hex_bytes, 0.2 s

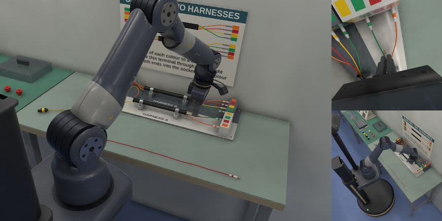R 150 644 967, -8 100 3, -35 0 -94, 5. Base. Camera 691, 3 55 83, 100 -6 0

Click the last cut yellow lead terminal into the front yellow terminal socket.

8B87C572F7FA8377FEFF6800800800
